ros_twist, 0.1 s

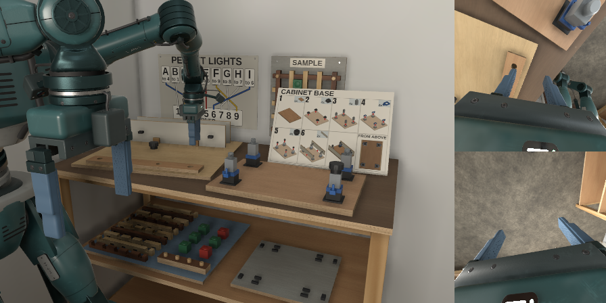R 502 -265 273, 0 0 -100, 0 100 0, 110. L 259 513 138, 0 0 -100, 22 -98 0, 56. Base. Camera 803 -603 462, -34 89 -29, 93 36 0

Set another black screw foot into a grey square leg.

right_twist: {linear: {x: 0.000, y: 0.000, z: 0.000}, angular: {x: 0.00, y: 0.00, z: 0.00}}
right_gripper: {position: 0.110}
left_twist: {linear: {x: -0.261, y: 0.072, z: -0.041}, angular: {x: -0.01, y: -0.01, z: 1.25}}
left_gripper: {position: 0.056}
cmd_vel: {linear: {x: 0.000, y: 0.000}, angular: {z: 0.00}}
